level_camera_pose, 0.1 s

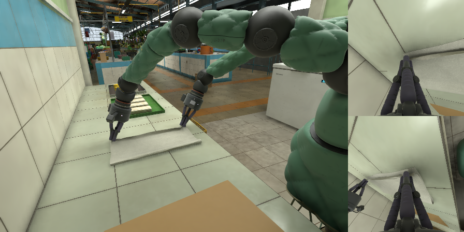R 29 369 811, -45 88 -18, 81 48 32, 4. L -276 369 692, -36 92 -14, 86 39 34, 3. Camera 1195, -2 37 93, 100 4 0
R507592453455588482581548532004 L431592423464592486586539534003

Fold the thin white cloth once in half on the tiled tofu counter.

R507592453455588482581548532001 L431592423464592486586539534000
